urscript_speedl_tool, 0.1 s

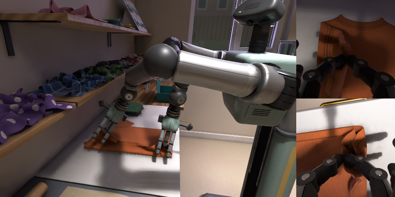R 91 456 700, -16 99 3, -22 0 -98, 0, tips 0 -12 146, 23 78 145, 0 4 146, -23 77 145. L -199 430 766, -51 86 8, 17 0 99, 0, tips 0 11 146, 23 -78 145, 0 -7 148, -23 -78 145. Base. Camera 1268, 1 32 95, 100 -2 0

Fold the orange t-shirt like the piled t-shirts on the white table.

speedl(in_tool([0.007, -0.038, 0.004, -0.03, -0.01, 0.19]), a=5) # right
rq_move(255) # right
set_thumb([0.000, 0.000, 0.000]) # right
set_index([0.000, 0.000, 0.000]) # right
set_middle([0.000, 0.000, 0.000]) # right
set_ring([0.000, 0.000, 0.000]) # right
speedl(in_tool([-0.018, 0.072, 0.037, -0.08, -0.06, -0.04]), a=5) # left
rq_move(255) # left
set_thumb([0.000, 0.000, 0.000]) # left
set_index([0.000, 0.000, 0.000]) # left
set_middle([0.000, 0.000, 0.000]) # left
set_ring([0.000, 0.000, 0.000]) # left
set_base([0.000, 0.000, 0.00])
